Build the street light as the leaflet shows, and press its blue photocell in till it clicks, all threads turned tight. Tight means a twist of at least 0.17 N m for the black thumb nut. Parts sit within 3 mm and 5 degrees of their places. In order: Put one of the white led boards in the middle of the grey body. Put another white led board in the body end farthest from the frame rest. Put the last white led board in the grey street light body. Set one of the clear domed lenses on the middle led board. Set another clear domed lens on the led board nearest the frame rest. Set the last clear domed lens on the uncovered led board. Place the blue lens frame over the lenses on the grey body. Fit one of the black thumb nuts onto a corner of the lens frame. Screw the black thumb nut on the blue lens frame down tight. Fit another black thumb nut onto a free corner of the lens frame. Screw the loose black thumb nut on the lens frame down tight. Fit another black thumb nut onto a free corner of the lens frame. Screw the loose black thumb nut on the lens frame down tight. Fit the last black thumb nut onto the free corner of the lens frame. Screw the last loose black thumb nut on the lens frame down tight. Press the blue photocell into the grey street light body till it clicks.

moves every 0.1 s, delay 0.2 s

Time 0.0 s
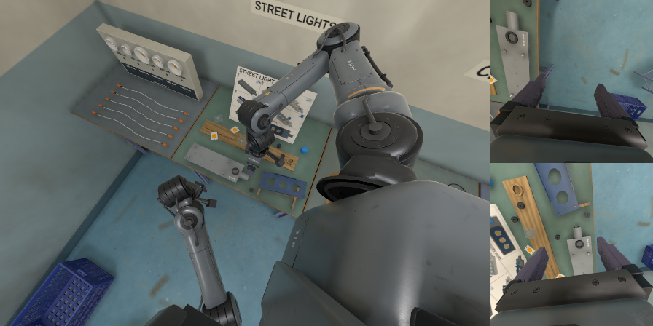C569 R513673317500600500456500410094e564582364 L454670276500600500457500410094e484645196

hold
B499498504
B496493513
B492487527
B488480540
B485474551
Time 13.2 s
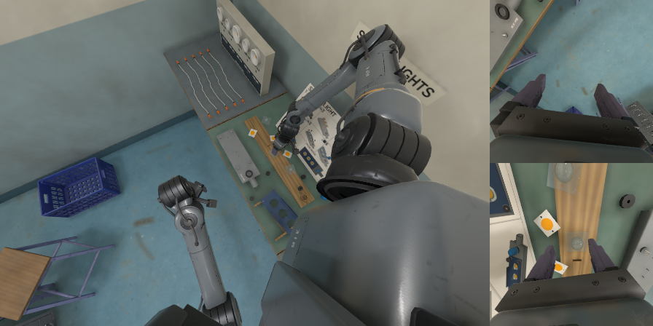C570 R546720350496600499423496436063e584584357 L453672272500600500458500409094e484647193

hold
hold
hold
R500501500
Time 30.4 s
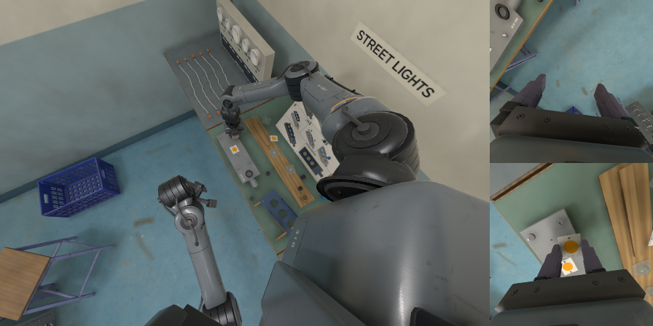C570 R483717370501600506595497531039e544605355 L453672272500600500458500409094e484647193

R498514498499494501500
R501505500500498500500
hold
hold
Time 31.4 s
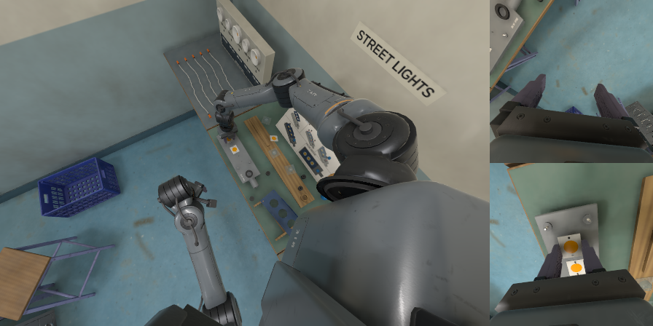C570 R477722367500600501587500548039e535609351 L453672272500600500458500409094e484647193

R500505500
R500504500
R500504500
R500503500
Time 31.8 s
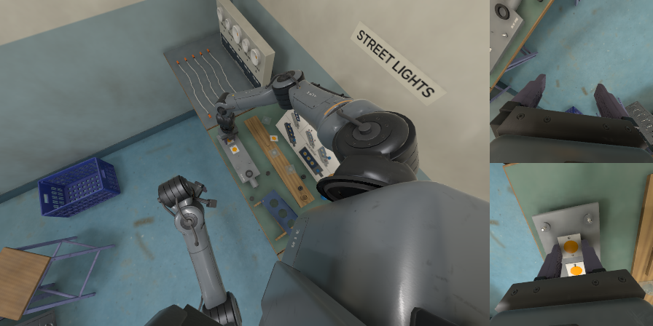C570 R478725367499600501587500548039e535610351 L453672272500600500458500409094e484647193

hold
hold
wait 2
R500500500500500501510
R500500500500500501509
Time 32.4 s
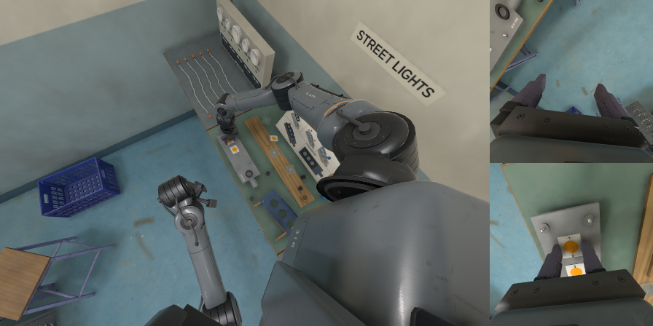C570 R478726367499600501587500548039e535611350 L453672272500600500458500409094e484647193

R500500500500500500500
hold
hold
hold
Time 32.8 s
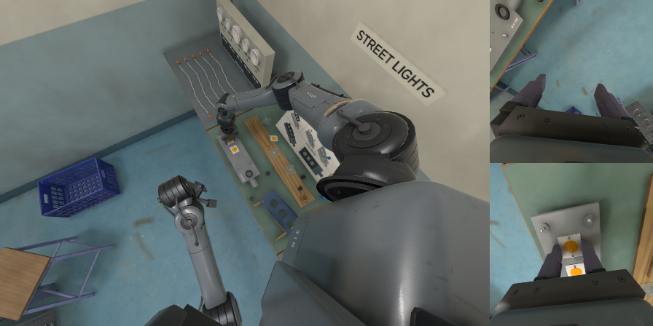C570 R478726367499600501587500548042e535611351 L453672272500600500458500409094e484647193

R501494500500499500500
R501482500500498500500
R510475503501493501500
R526477505501486503500
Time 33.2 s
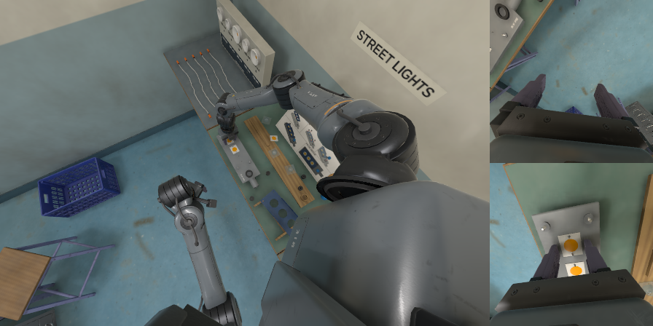C570 R478724366499600501587500549048e536610351 L453672272500600500458500409094e484647193

R542486506501481503500
R549495507501478504500
R550500507501476505500
R552502507500475505500
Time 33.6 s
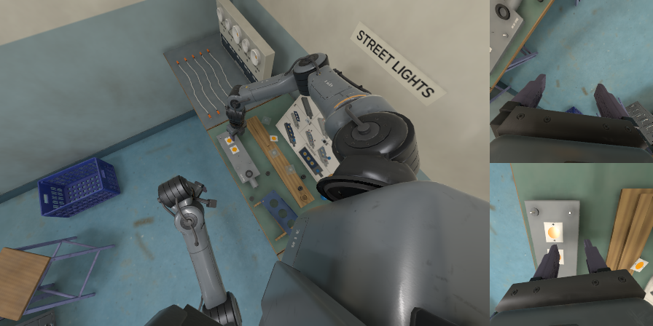C570 R491715369494600503574502568048e550602357 L453672272500600500458500409094e484647193

R552502507500475505500
R551502507500475505500
R551502506499475505500
R551502506498476505500
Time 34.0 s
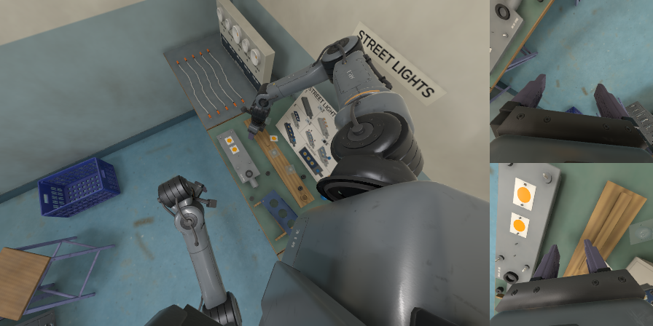C570 R513716372486599500543506590048e569592359 L453672272500600500458500409094e484647193

R551503506499477504500
R549506506499479504500
R537512504498484503500
R518518501499490502500
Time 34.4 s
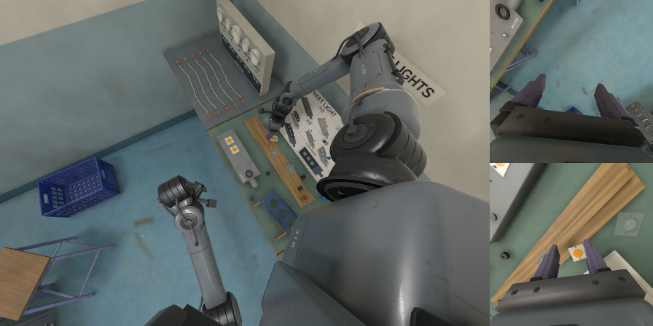C570 R536717374481598492508509599048e579584358 L453672272500600500458500409094e484647193

R503517499500495501500
R500509498500498500500
R500502500
R500500501500500500500
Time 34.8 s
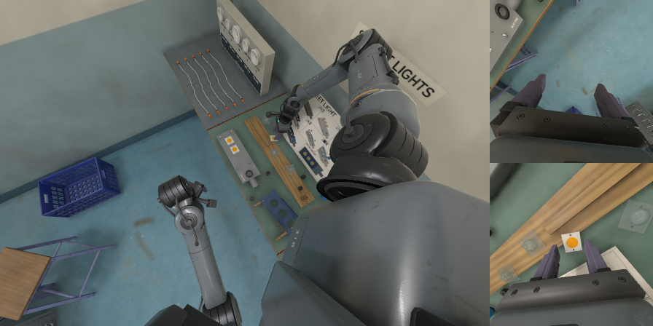C570 R543723375480597488494511599048e579587358 L453672272500600500458500409094e484647193

hold
hold
hold
hold
R499508499501500499500
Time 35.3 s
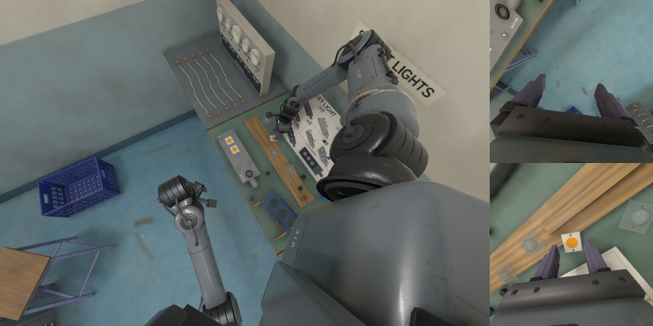C570 R543724375480597488493511599048e579587358 L453672272500600500458500409094e484647193

R499516499502500497500
R498518498
R498514498e490510500
R499509499e493506500
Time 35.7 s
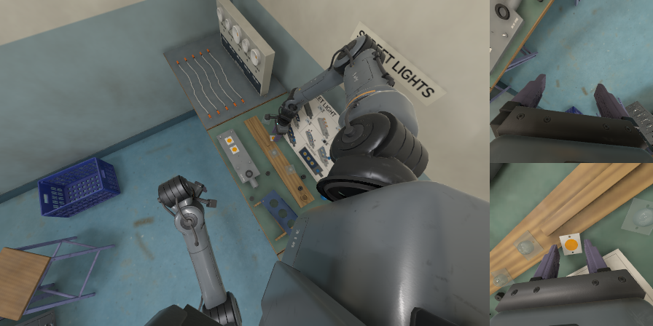C570 R543728374482598489494510599048e577590357 L453672272500600500458500409094e484647193

R499505500
R500503499
hold
hold
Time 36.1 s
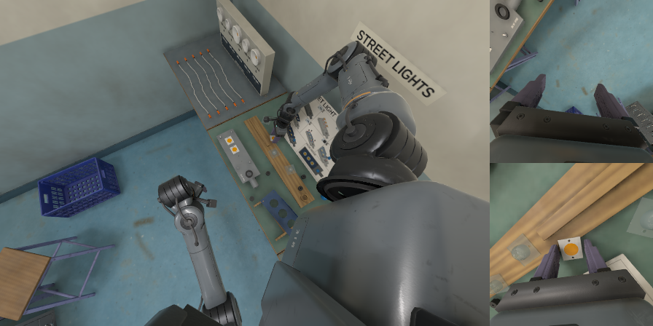C570 R542732374483598490494509599048e575594357 L453672272500600500458500409094e484647193

R500501499500500500487
hold
hold
hold
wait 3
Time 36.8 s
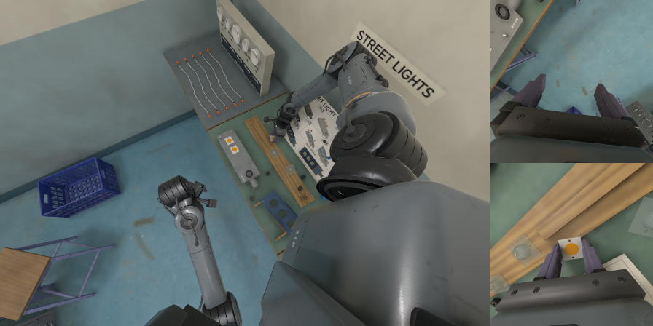C570 R542732374483598489494510599039e575594357 L453672272500600500458500409094e484647193

hold
R499488500501503500495
R496474498501507499500
R486467491501514497500
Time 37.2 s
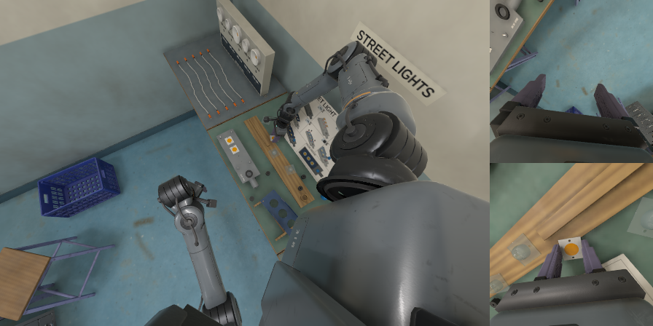C570 R542731374483598490494510599039e575594357 L453672272500600500458500409094e484647193

R472469481501521496500
R460480472501525496500
R455492469501527495500
R453498467500528495500
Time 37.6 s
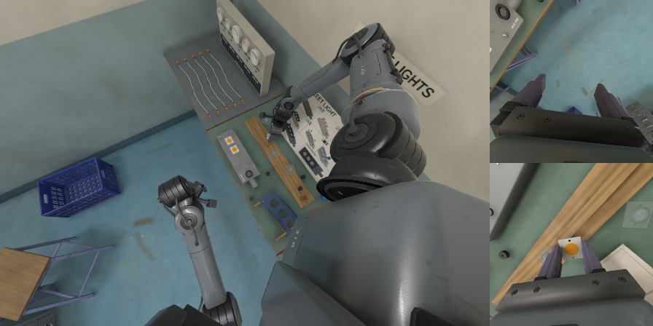C570 R534718368485599496520507598039e579584358 L453672272500600500458500409094e484647193

R454498467499529495500
R455497468499529494500
R454497468499528494500
R454499467499526495500e460526496
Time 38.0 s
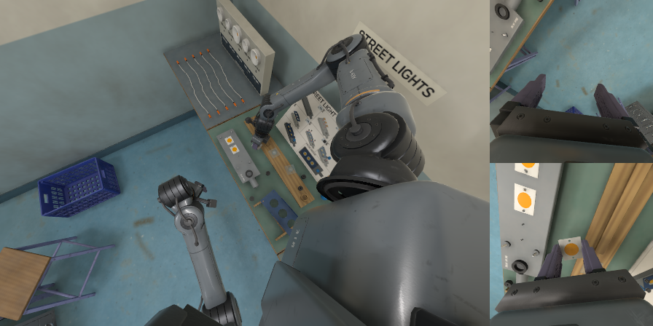C570 R514716354492600501559504581039e572591359 L453672272500600500458500409094e484647193

R458503469498523496500
R472512480499517497500
R488520490499510499500
R498515497499505500500
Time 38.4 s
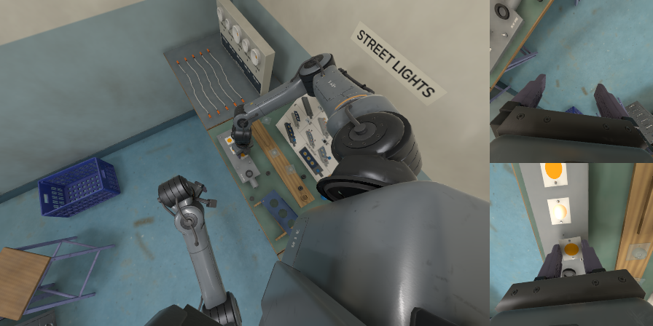C570 R494717341499600500584501554039e555602357 L453672272500600500458500409094e484647193

hold
R500500500500500500500
hold
hold
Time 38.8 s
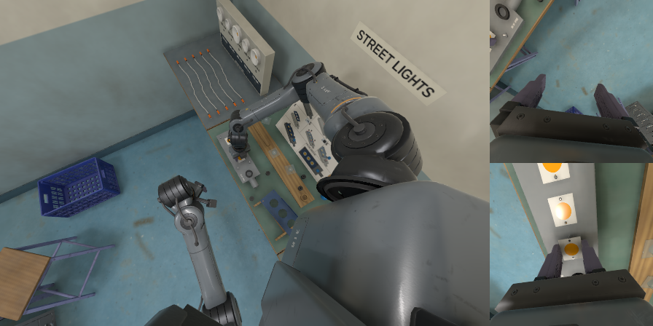C570 R493722339500600499588501548039e551607355 L453672272500600500458500409094e484647193

hold
hold
R499503501
R499506501500499500500
R500507500
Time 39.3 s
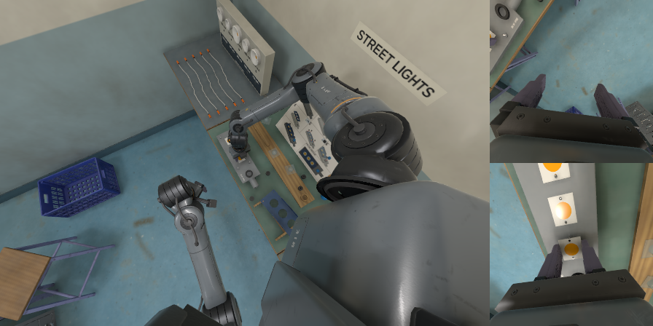C570 R493722339500600499588500548039e551607355 L453672272500600500458500409094e484647193

R500506500
R500505500
R500504500
hold
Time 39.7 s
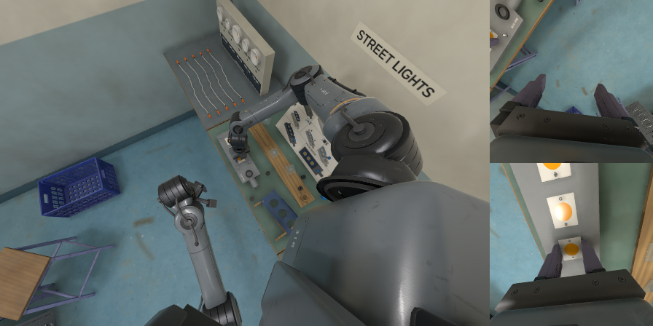C570 R493725339500600499587500549039e550608354 L453672272500600500458500409094e484647193

R500501500
hold
hold
hold
R500501500500500500510
R500501500500500500509
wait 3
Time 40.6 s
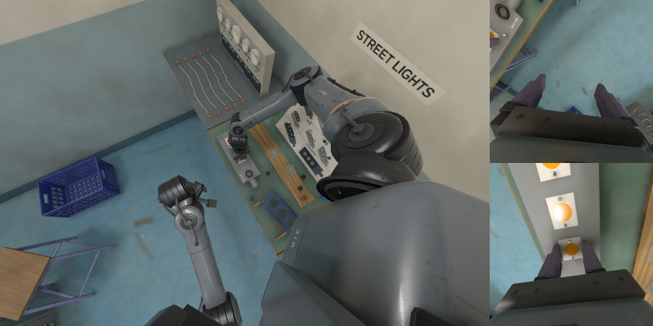C570 R493726339500600500587500549039e549609354 L453672272500600500458500409094e484647193

hold
R501493500
R502480500
R512474504
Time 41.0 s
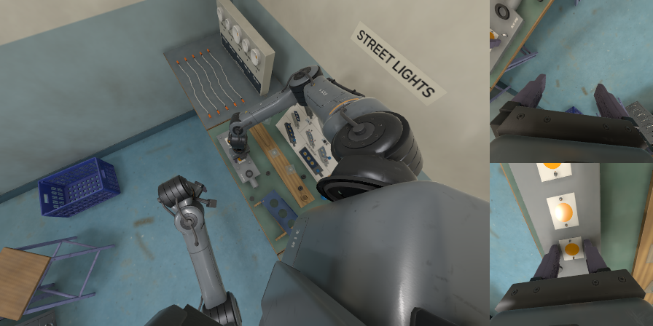C570 R493725339500600500587500549048e549609354 L453672272500600500458500409094e484647193

R531478508
R547487510
R554496511
R555501512
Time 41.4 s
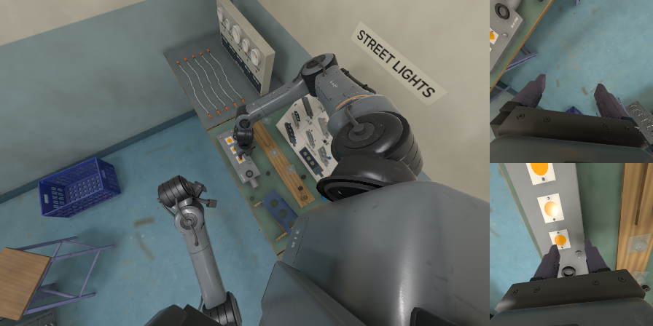C570 R502716341500600500587500549048e557602357 L453672272500600500458500409094e484647193

R556502512
R555503512
R554505512500499500500
R542511510
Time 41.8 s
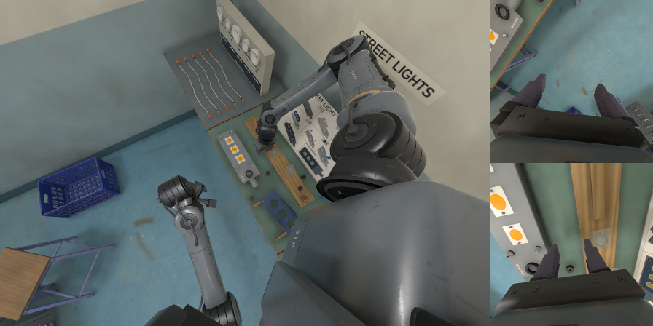C570 R526716347500600500587500549048e573591358 L453672272500600500458500409094e484647193

R523519505
R507519501
R501510499
hold
